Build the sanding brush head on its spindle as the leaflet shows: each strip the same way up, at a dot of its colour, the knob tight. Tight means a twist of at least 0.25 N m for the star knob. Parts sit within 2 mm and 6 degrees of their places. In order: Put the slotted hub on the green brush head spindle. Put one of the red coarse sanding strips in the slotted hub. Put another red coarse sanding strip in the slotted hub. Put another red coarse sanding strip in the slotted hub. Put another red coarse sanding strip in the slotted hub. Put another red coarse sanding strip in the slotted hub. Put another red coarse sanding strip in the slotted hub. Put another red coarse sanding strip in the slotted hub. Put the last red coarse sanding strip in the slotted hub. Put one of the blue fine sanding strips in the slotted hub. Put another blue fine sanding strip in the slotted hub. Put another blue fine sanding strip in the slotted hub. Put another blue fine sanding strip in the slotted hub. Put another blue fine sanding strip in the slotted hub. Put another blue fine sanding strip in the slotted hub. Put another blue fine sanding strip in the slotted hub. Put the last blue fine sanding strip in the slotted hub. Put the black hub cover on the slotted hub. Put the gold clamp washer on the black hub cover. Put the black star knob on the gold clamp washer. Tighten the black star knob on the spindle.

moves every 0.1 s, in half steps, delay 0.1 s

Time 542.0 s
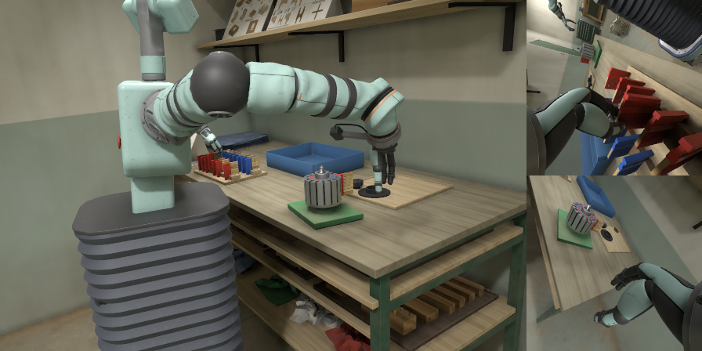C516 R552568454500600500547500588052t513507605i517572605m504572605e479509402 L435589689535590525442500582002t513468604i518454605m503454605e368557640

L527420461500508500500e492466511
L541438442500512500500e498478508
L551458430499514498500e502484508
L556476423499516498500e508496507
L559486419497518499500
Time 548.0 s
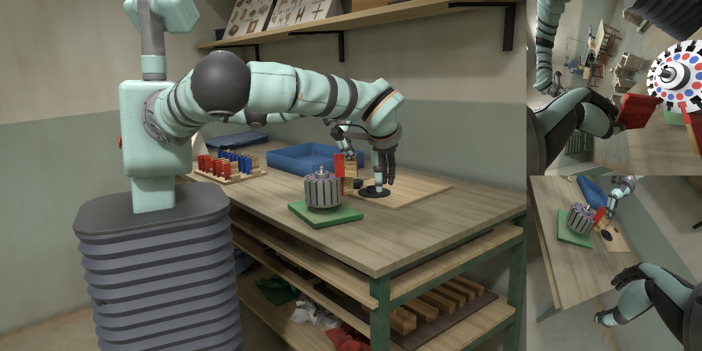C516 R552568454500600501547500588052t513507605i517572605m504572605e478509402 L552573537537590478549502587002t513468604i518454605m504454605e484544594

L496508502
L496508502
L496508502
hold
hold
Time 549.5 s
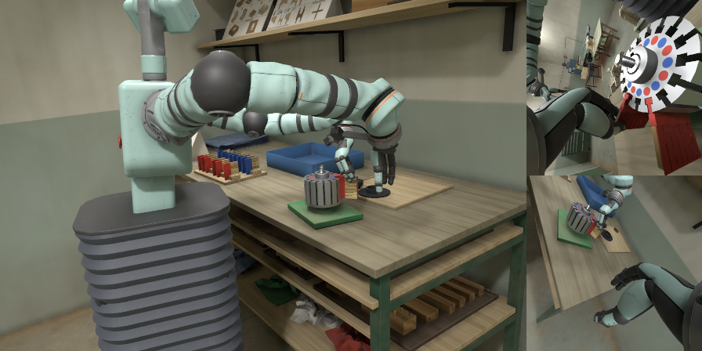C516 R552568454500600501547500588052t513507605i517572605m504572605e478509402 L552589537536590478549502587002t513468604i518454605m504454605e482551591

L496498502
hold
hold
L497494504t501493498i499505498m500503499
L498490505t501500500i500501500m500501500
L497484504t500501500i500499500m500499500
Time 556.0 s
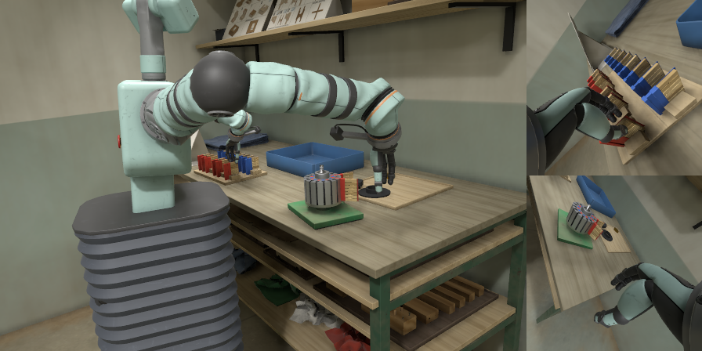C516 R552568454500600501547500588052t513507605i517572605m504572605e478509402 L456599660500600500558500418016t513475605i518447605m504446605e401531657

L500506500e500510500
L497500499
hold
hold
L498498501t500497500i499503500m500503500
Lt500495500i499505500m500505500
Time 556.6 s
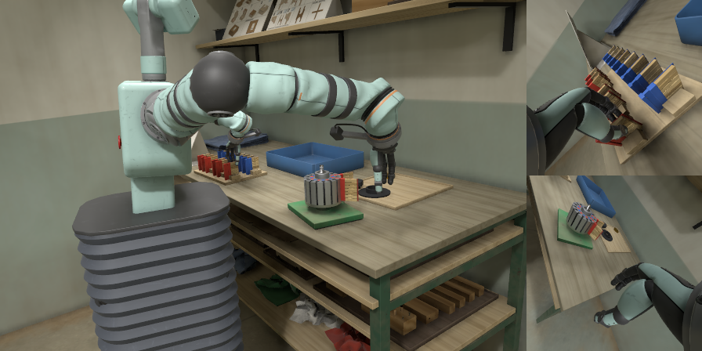C516 R552568454500600501547500588052t513507605i517572605m504572605e478509402 L456600660500600501558500418016t513475605i518447605m504446605e401532657

Lt500495500i500505500
Lt500495500i500505500m500505500
Lt500495500i500505500m500505500
Li500506500m500505500
Lt500497499i500502499m500501499
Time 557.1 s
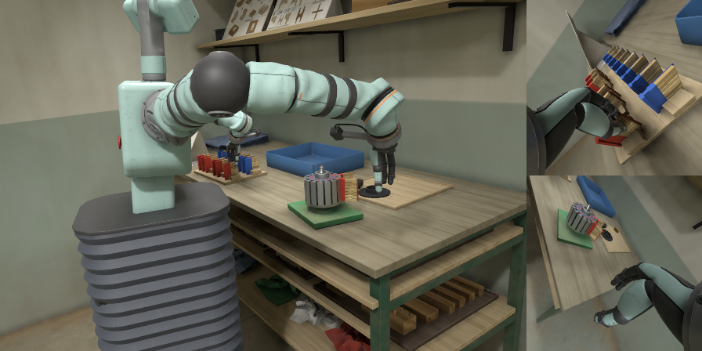C516 R552568454500600501547500588052t513507605i517572605m504572605e478509402 L456600660500600501558500418005t513470605i518453606m504452606e401532657

Lt501491496i500505497m500502498
Lt501485494i499507496m500503497
Lt501485494i499508496m500504498
L497496499
L497486499
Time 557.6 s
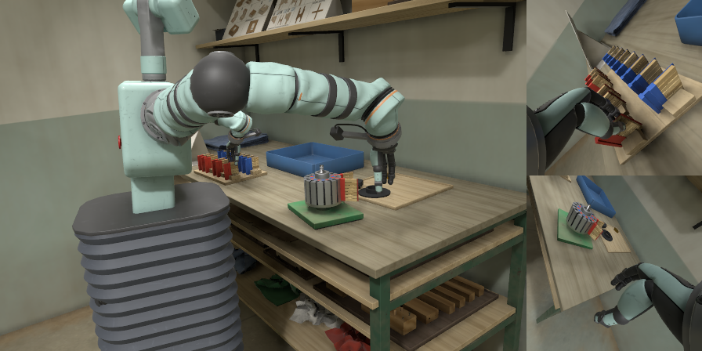C516 R552568454500600501547500588052t513507605i517572605m504572605e478509402 L456600660500600501558500418002t513468604i518454605m504453605e401532657

L497474499t502487496m500505498
L499452498
L500432496
L506420486500492500500
L514416470500482500500
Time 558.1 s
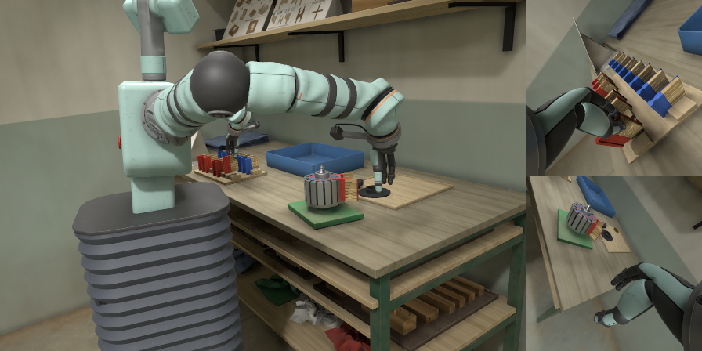C516 R552568454500600500547500588052t513507605i517572605m504572605e478509402 L456590660500600501558500418002t513468604i517454605m503453605e401524657

L524428451497472499500
Re502504499 L533446435496464497500e565474499
L536462427488458486500e553468497
L536472422480454475500e528470497
L535476418477452469500
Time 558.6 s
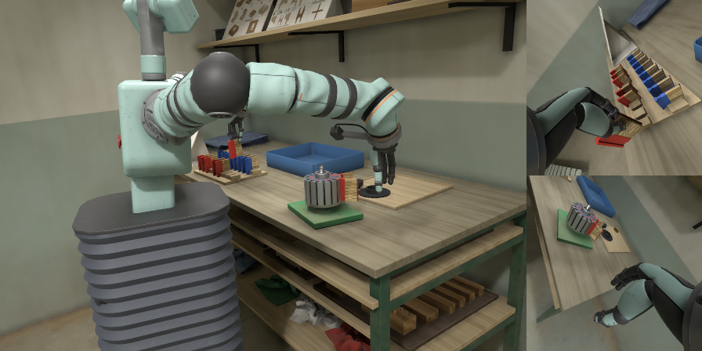C516 R552568454500600500547500588052t513507605i517572605m504572605e478509402 L463573646506600498578494438002t513468605i517453605m503453605e412515657

L538476414479450466500
L540478409484448466500
L541480408488448470500
L543484407493448474500
L545486406497448481500
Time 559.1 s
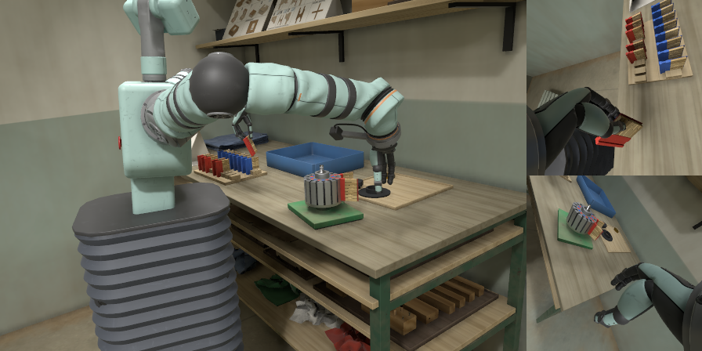C516 R551568454500600500547500588052t513507605i517572605m504572605e478510402 L476567622539592494590461483002t513468605i517453605m503453605e420513657

L547488405496448493500
L547492405496446505500
L549496404494446514500
L549498404492448523500
L550500407486448528500
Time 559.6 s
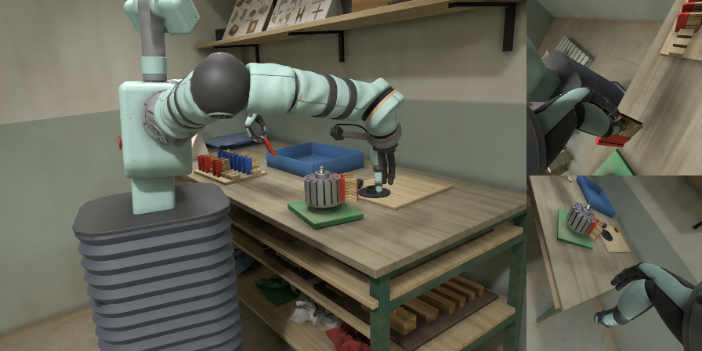C516 R552568454500600500547500588052t513507605i517572605m504572605e478509402 L490565594536592514586461533002t513468605i517453605m503453605e452515646

L551504409481448528500t501487495e578524443
L550504410477448526500e563536448
L546502412476448524500
L544502417478450518500
L539500425482454509500
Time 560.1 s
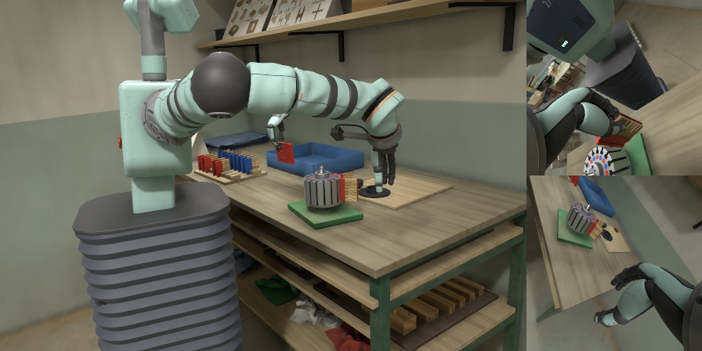C516 R552568454500600501547500588052t513507605i517572605m504572605e478509402 L502566572507599508568489573002t513468604i517453605m503453605e467521634

L531506438488464504500
L522512456494474501500
L512518476497484499500
L502520490
L497512499499498498500
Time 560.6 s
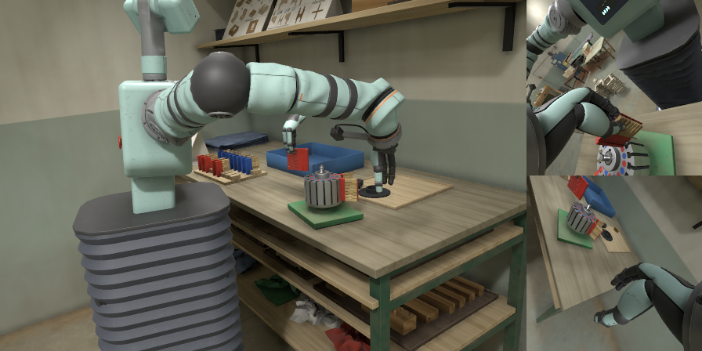C516 R552568454500600501547500588052t513507605i517572605m504572605e478509402 L510569557500600501544500590002t513468604i517453605m503453605e472526628

hold
hold
hold
hold
L498498501
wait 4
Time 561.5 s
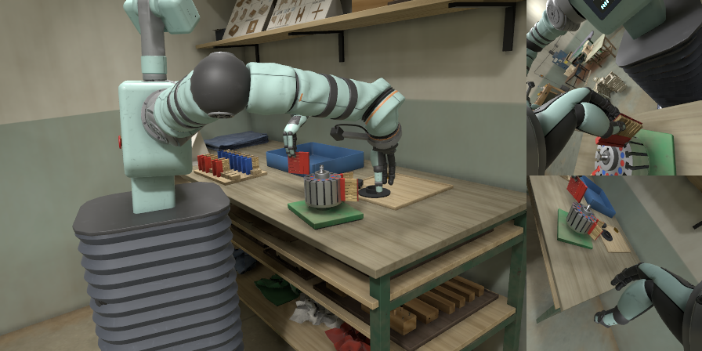C516 R552568454500600501547500588052t513507605i517572605m504572605e478509402 L511571556500600500543500590002t513468604i517453605m503453605e472527628

hold
L496496502
hold
L496498502
L496498502
hold
Lt500487495
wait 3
L497498504497498499500
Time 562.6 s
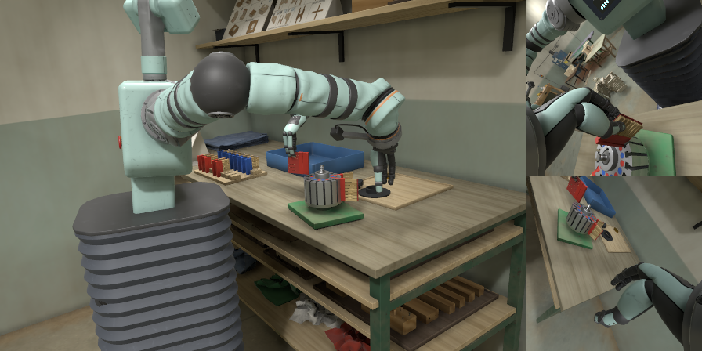C516 R552568454500600501547500588052t513507605i517572605m504572605e478509402 L510571557500600500543500590002t512468604i517453605m503453605e472527628

L496500505495498498500
L496504505
L497506504
L498508501
L497508499
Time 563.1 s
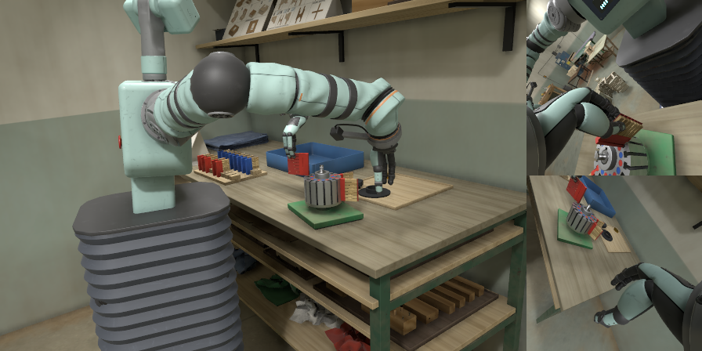C516 R552568454500600501547500588052t513507605i517572605m504572605e478509402 L510573557501600498542501591002t512468604i517453605m503453605e471529629

L498510501
L496510502
hold
hold
hold
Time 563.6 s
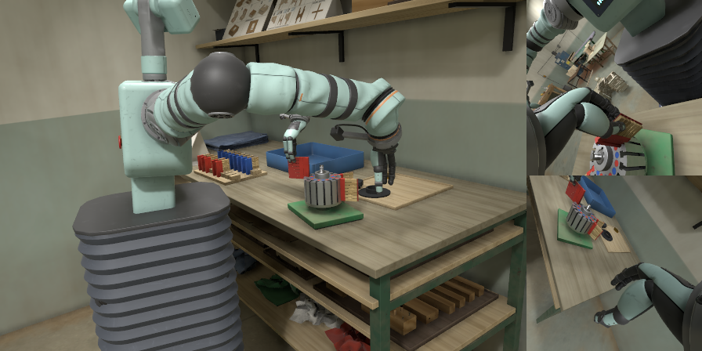C516 R552568454500600501547500588052t513507605i517572605m504572605e478509402 L510575557501600498542501591002t512468604i517453605m503453605e471531629

L498506501
L498516501
L496528502
L496540502
L498544501
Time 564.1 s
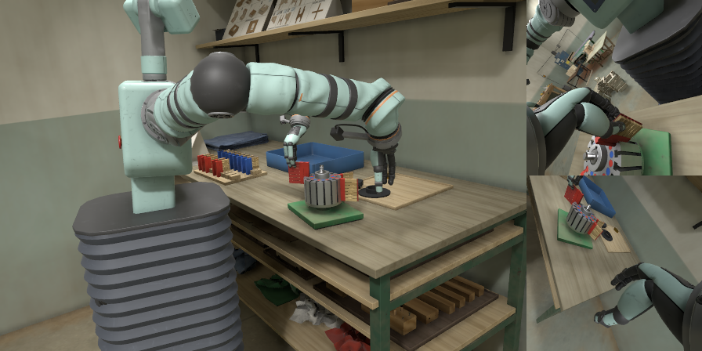C516 R552568454500600501547500588052t513507605i517572605m504572605e478509402 L510581557501600498542501591002t512468604i517453605m503453605e471534629

L498542501
L496532502
L496520502
L498508501
hold
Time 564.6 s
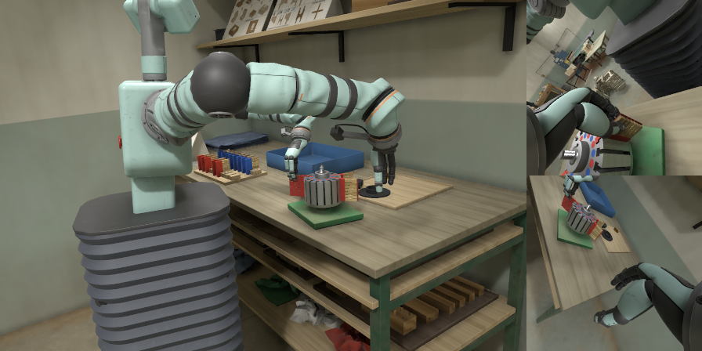C516 R552568454500600501547500588052t513507605i517572605m504572605e478509402 L510590557501600498542501591002t512468604i517453605m503453605e470540628

hold
hold
L497494504t500494498i500504499m500503499
L498490505t501500500i500501500m500501500
L499486503t500501500i500499500m500499500
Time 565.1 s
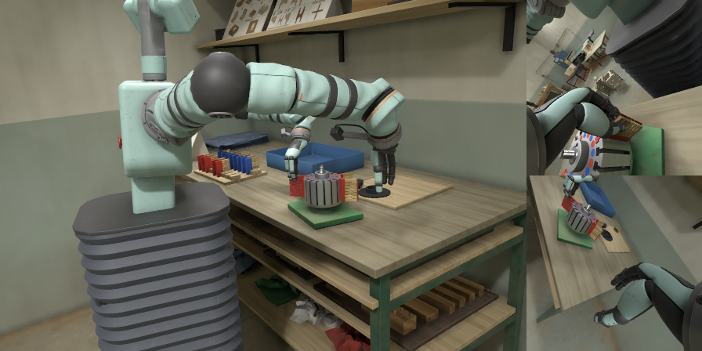C516 R552568454500600501547500588052t513507605i517572605m504572605e478509402 L511590557501600498542501591003t512468604i518453605m503453605e470540628

L496476500t500501500i500498500m500498500
L494454501500498500500t500501500i500497500m500498500
L491436509500492500500t500502500i500497500m500497500
L479450536500470500500t500505500i500495500m500496500e465462548
L464472564502448499500i500497500
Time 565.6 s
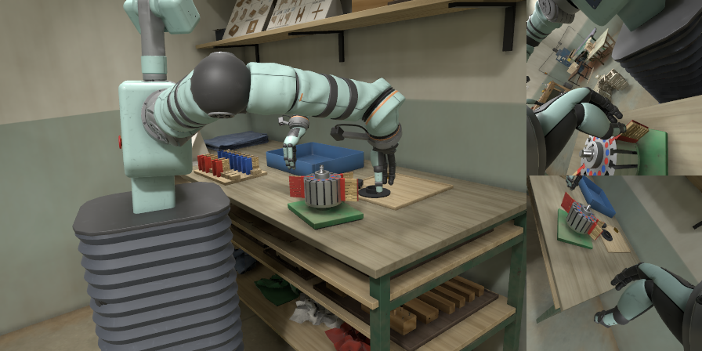C516 R552568454500600501547499588052t513507605i517572605m504572605e478509402 L509579561502600499532501595010t512472605i518449605m503449606e466532634

L457490582504438500500i500498500
L460498587504436500500i500499500
L466502586507436501500t501500500
L468502585508436502500
L471502586509436504500
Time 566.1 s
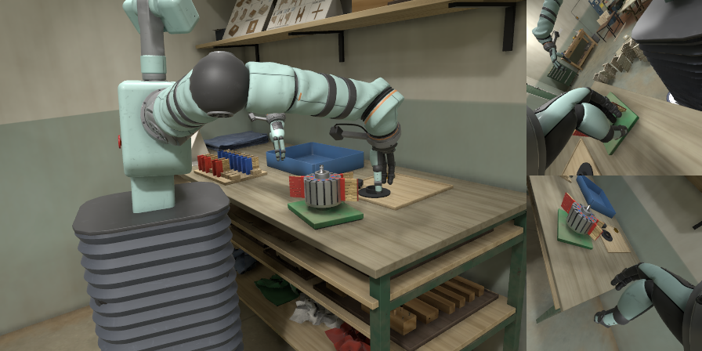C516 R552568454500600501547500588052t513507605i517572605m504572605e478509402 L498578584501600505471495596015t513475605i518447605m503447606e440524652

L474500587510438506500
L472500588511436508500
L472500588511436508500
L473500589509436509500
L473500589506436508500
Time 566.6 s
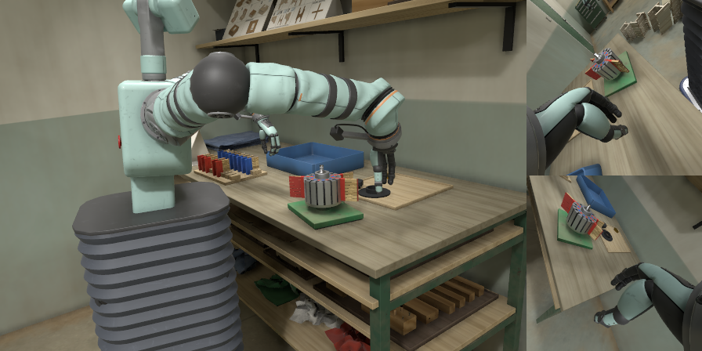C516 R552568454500600501547500588052t513507605i517572605m504572605e478509402 L491579606490599511426485565015t513475605i518447605m503447606e422516657

L469502587505436509500
L466502586502436508500
L464502585501436506500
L461502584503434505500
L457502582501434502500
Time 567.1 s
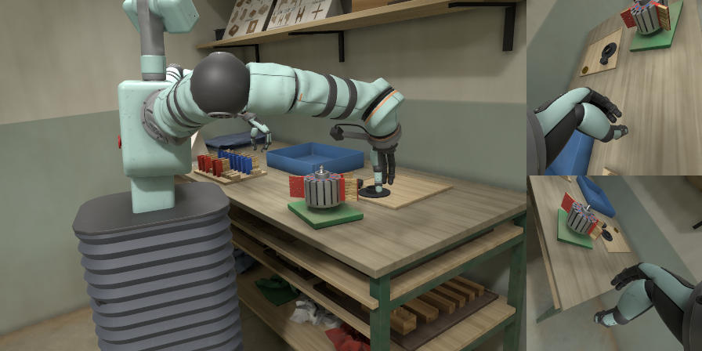C516 R552568454500600501547500588052t513507605i517572605m504572605e478509402 L481580633477597502403477503015t513475605i518447605m503447606e402507655

L452504580500436500500
L447506578502436499500
L446506577503434496500
L442506574503436494500
L438506571505436493500
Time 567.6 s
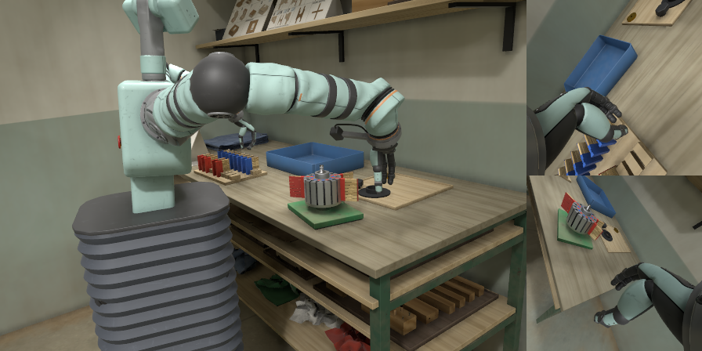C516 R552568454500600501547500588052t513507605i517572605m504572605e478509402 L467582654484598489419480445015t513475605i518447605m503447606e389499650

L437506570508436494500
L436508568508436494500e475490486
L434508567510434493500
L435508566511436494500
L435508566511436499500
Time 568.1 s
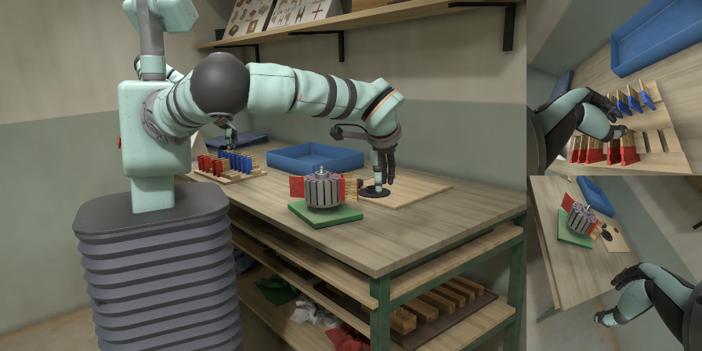C516 R552568454500600501547500588052t513507605i517572605m504572605e478509402 L451585671496599490461489409015t513475605i518447605m503447606e383495646

L438508567511436499500
L439508569511434499500
L440508570510434502500
L445508570508436502500
L448506568505438502500
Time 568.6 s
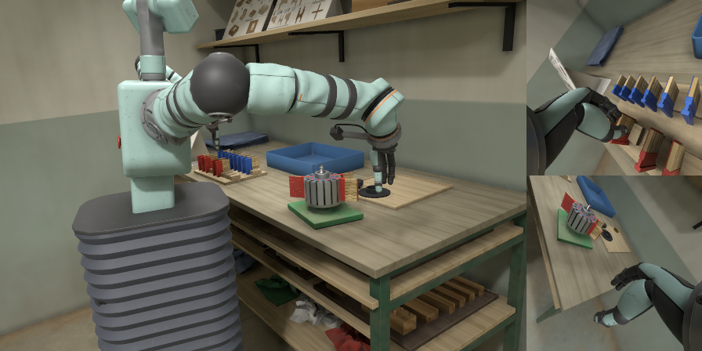C516 R552568454500600501547500588052t513507605i517572605m504572605e478510402 L432588693501600499528499404015t513475605i518447605m503447606e385497647

L459508558503446501500
L471512547501458502500
L483516527501476502500
L492518511500490500500
L498510501
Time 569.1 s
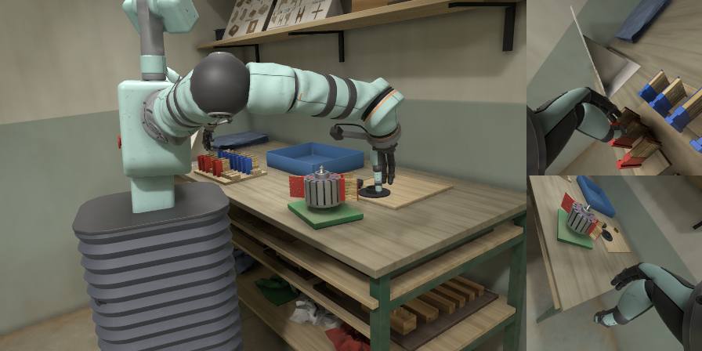C516 R552568454500600500547500588052t513507605i517572605m504572605e478509402 L425592704500600500558500418015t513475605i518447605m503447606e390502651

L499502498
hold
hold
L499496498
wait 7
L499498498
hold
hold
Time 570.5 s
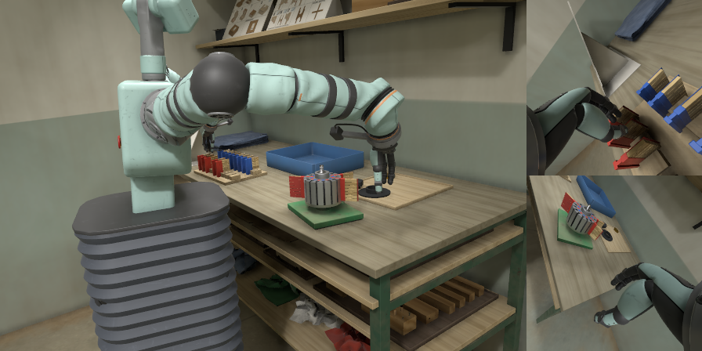C516 R552568454500600500547500588052t513507605i517572605m504572605e478509402 L425593703500600500558500418015t513475605i518447605m503447606e390502651

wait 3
L499504498
L499512498
L499520498
L499526498
L499522498
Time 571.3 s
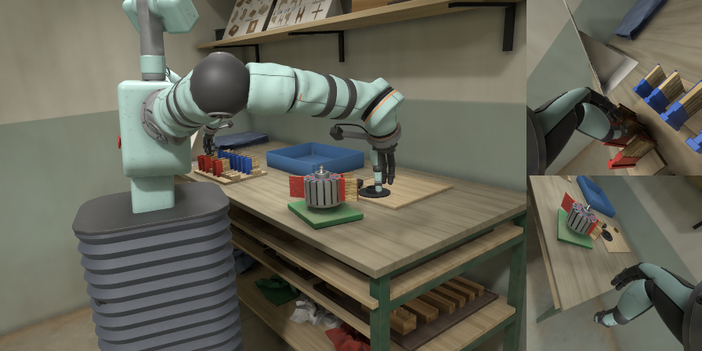C516 R552568454500600500547500588052t513507605i517572605m504572605e478509402 L425596703501600500557500418015t513475605i518447605m503447606e391504652

L499514498
L497504499
hold
L499498498
L499498498
Lt500496500i500503500m500504500
